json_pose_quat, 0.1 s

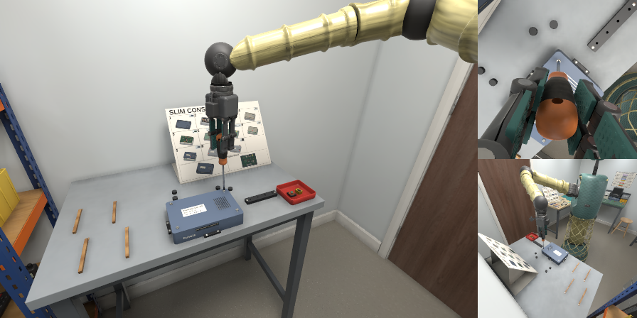R 759 -337 219, 1 1 -100, -100 1 -1, 30. Base. Camera 329 110 472, 57 -70 -44, -77 -63 1
{"arm": {"position": [0.759, -0.337, 0.219], "rotation": [0.008, -0.703, 0.711, 0.000], "gripper": 0.030}, "base": [0.000, 0.000, 0.000]}

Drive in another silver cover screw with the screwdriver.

{"arm": {"position": [0.759, -0.338, 0.214], "rotation": [0.004, -0.621, 0.784, -0.002], "gripper": 0.022}}
